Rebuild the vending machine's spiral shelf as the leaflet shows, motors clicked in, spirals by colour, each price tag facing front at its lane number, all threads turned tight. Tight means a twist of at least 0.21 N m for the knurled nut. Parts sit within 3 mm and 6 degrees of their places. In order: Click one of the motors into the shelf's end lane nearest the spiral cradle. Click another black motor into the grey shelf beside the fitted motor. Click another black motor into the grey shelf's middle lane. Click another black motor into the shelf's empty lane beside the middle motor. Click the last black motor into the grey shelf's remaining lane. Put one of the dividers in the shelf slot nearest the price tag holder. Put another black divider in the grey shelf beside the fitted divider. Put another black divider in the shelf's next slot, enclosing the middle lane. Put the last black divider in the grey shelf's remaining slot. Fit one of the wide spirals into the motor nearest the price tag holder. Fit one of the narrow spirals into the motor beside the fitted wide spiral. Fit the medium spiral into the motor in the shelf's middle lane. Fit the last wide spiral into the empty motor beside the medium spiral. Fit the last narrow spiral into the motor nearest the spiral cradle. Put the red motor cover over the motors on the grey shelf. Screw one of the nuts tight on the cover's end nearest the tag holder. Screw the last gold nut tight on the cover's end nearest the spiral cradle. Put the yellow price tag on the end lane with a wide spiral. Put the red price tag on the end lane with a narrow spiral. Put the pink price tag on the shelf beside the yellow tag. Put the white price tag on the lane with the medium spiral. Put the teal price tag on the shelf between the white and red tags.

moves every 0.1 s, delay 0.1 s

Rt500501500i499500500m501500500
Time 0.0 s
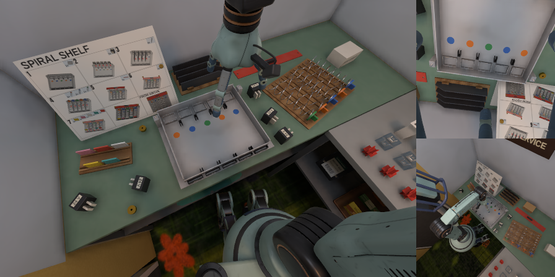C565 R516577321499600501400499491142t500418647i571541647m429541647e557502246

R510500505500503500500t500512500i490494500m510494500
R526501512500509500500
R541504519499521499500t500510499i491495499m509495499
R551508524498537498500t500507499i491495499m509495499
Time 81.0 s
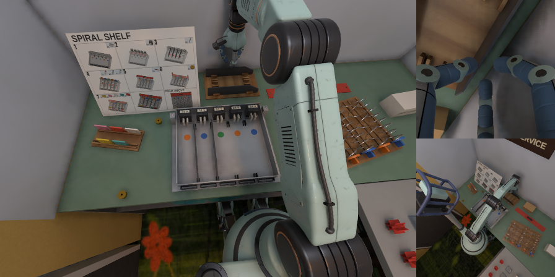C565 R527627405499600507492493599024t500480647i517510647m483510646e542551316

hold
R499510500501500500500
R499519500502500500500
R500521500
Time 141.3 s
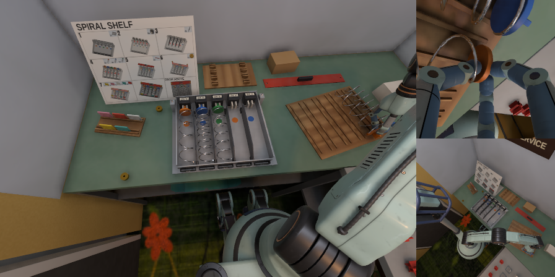C565 R665636324513592464530462413006t500487645i506508644m493507644e600538294

Rm515488489
Rm514488489
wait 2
R500489500
R499476500
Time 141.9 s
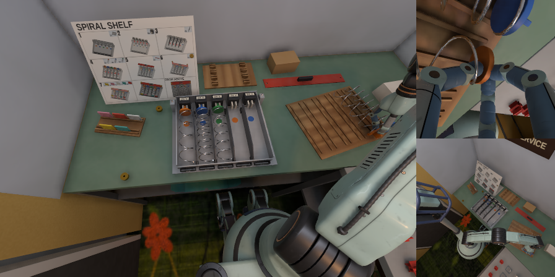C565 R665636324513593464530462413005t500488645i506508644m494508644e600538294

R498461500
R494452502500499499500
R474458505500492500500
R452471509500482500500
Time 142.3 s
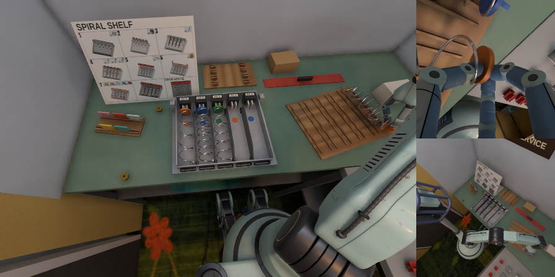C565 R663618325515593465532462413005t500488645i505508644m494507644e592529289

R441485510500473500500
R440494510500465501500
R442498509500462501500
R443499509500462501500
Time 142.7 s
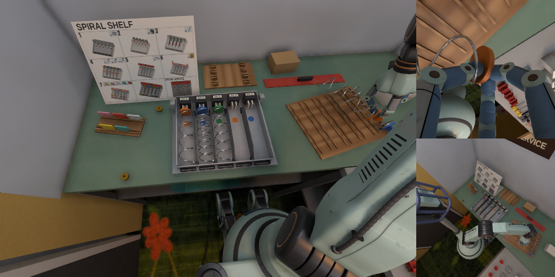C565 R642613328527592473561462431005t500488645i505508644m494507644e577518283

R443500509500461501500
R443500509500461502500
R444500509499461502500
R444500509499461501500
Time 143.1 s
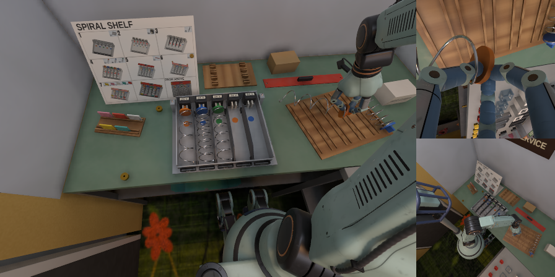C565 R617613333537592491589462476005t500488645i505508644m494507644e562509271

R445500509500462501500
R445500510500462502500
R445500510500462502500
R445500510499461502500
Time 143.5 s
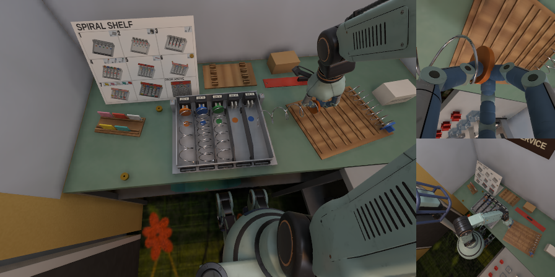C565 R593613337536592512587462530005t500488645i505508644m494507644e555505260

R445500510499461502500
R445500510499461502500
R446500511500461501500
R446501511500462501500
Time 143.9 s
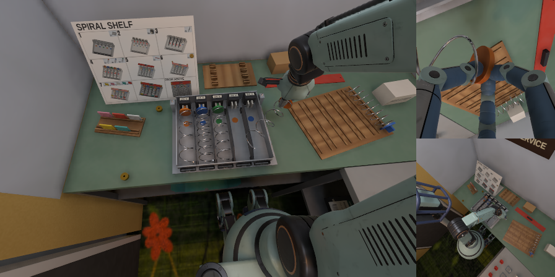C565 R565613342521593531550463578005t500488645i505508644m494507644e554503253

R444501511499462502500
R443503512499464502500
R445511512499471501500
R451520511499481501500
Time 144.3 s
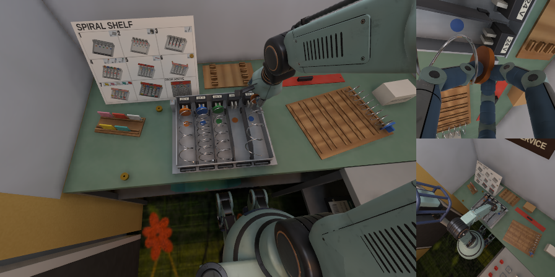C565 R540614347502593536503464593005t500488645i505508644m494507644e553504257

R470525507500491501500
R489524503
R499515501
R500506500500500501500
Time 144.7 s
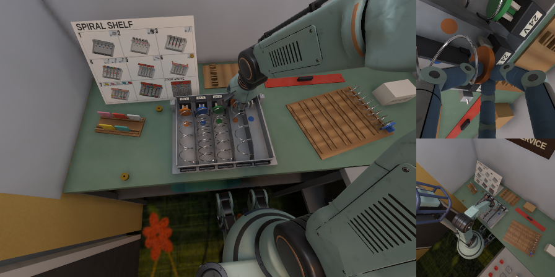C565 R529624349498593536491464593005t500488645i505508644m494507644e550507265

R500501500
hold
R501500501499500501500
R502502502498501503500
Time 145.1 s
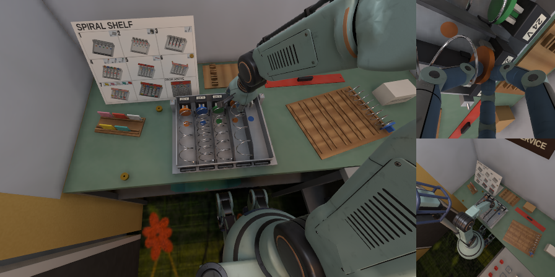C565 R529624349497593536491464593005t500488645i505508644m494507644e550507266

R502504504498501505500
R501509503499501504500
R500514501
R500515500
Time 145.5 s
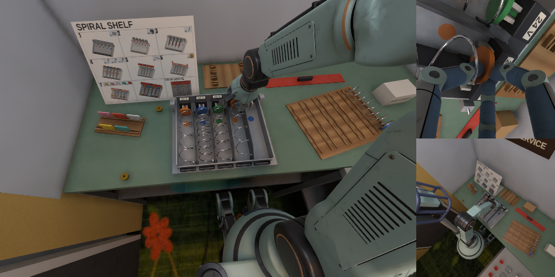C565 R530626350492594534494466594005t500488645i505508644m494507644e550508268

R500513500
R500511500
R499510501
R499507502
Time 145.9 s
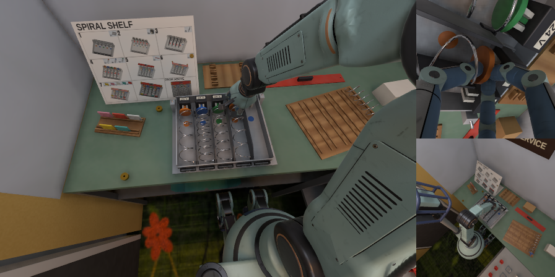C565 R530633350492594534494466594005t500488645i505508644m494508644e549510273

R500505503
hold
R500501501
hold
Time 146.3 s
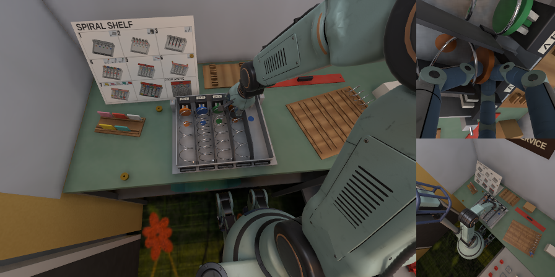C565 R530635351492594534494466594005t500488645i505508644m494507644e549511274

hold
hold
hold
R500500502t500508496i492493495m508493495
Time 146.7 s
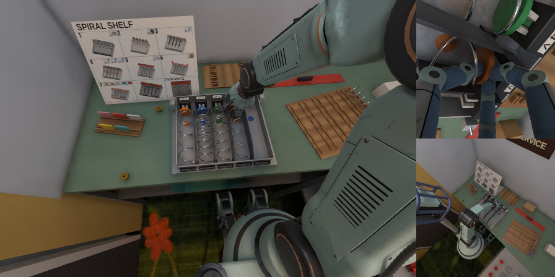C565 R529635351492594534494466594005t500488645i505508644m494507644e549511275

R500500503t500501500i499499500m501499500
Rt500498500i502501500m498501500
R500501502t500497500i503502500m497502500
Rt500495499i507503500m493503500
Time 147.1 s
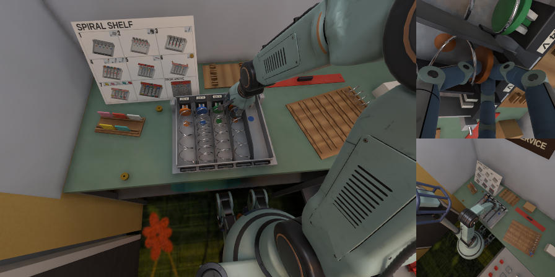C565 R529634352492594534494466594009t500485646i507508644m493508644e548511275

Rt500494500i509503502m491503502
Rt500494500i508502502m489503503
Rt500496501i506501502m490502504
Rt500499501m496501502
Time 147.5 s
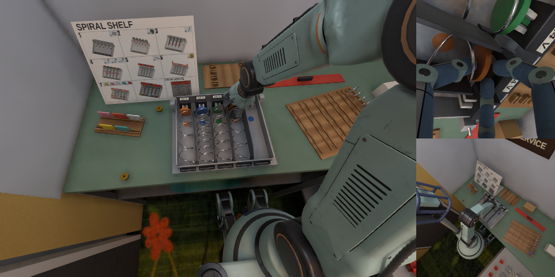C565 R529635352492594534494466594023t500479646i515511645m485510645e548511275

hold
Rt500501500i502500500
hold
R500499499i501500500
R501497495
R502495490
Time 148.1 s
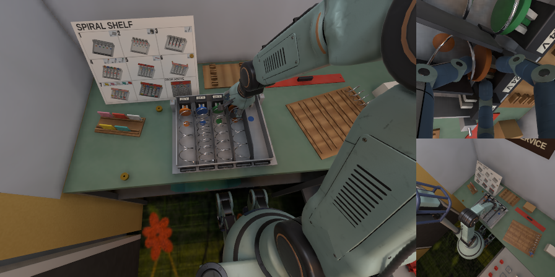C565 R529635352492594534494466594029t500478646i519511646m481511647e548511275

R502491489
R501489491
R500492496
hold
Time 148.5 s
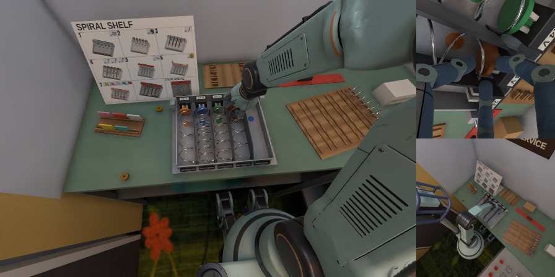C565 R530631348492594534494465594029t500478646i519511646m481511647e550508270

hold
R500500500
R500498500
R500489500
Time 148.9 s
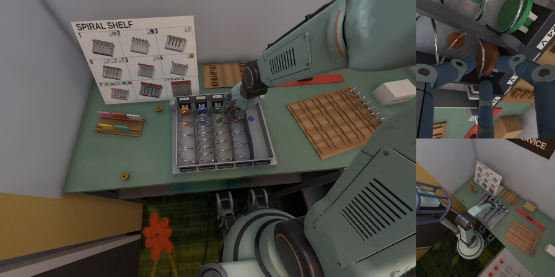C565 R530630347492594534494466594029t500478646i519511646m481511647e550508269

R503478500
R516471498500504500500
R532470497499509500500m501499499
R547479495498518500500t500504498i495497498m506496497
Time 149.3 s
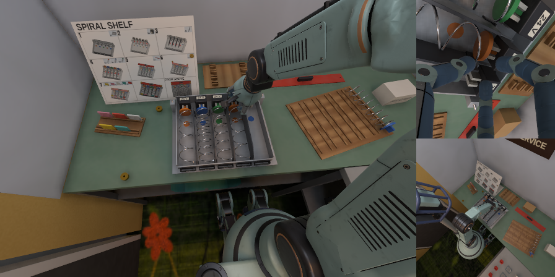C565 R533622347493594534496465594029t500478646i519511646m481511647e552506262

R558489494498528499500t500502500i498499500m502499500
R563496494498536499500t500505498i494496497m507496497
R565499494497540499500t500510496i488493494m512493494
R565500495497541499500t500501500i498499500m502499500
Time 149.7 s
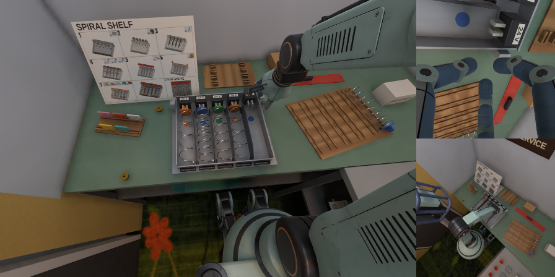C565 R560616344507595531538468587018t500482645i514508644m486508645e554504256

R566501494497542499500t500503500i496498499m504498499
R565501494497542500500t500494503i508505504m492505504
R566501495498542500500m493504503
R566501495498542500500
